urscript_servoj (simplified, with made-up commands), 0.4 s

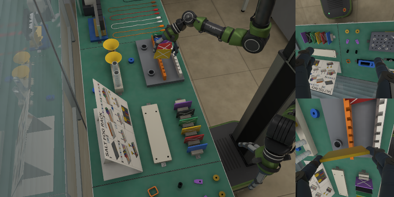R joints 51 -14 104 -132 56 -57, 396 -446 180, 29 5 -96, -95 14 -28, 101, tips 0 -57 146, 12 54 147, -12 69 147. L joints 24 -8 139 -16 -107 -132, 367 339 371, 11 -26 -96, 24 94 -23, 126, tips 0 75 145, 12 -74 147, -12 -74 147. Torso joints 842. Base. Camera 807 560 1299, -17 -54 -83, -95 30 0
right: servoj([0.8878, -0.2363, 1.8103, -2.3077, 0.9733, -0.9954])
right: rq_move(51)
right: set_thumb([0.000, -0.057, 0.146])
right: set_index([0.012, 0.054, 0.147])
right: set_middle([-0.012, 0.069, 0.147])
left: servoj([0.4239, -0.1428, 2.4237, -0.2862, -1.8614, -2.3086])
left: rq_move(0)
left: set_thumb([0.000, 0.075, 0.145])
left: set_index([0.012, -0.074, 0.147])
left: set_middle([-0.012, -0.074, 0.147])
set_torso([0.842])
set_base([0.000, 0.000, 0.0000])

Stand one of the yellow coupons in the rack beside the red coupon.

right: servoj([1.1137, 0.0234, 1.5388, -2.4035, 1.2209, -0.9752])
right: rq_move(81)
right: set_thumb([0.000, -0.040, 0.147])
right: set_index([0.012, 0.028, 0.146])
set_base([0.000, 0.000, -0.0001])
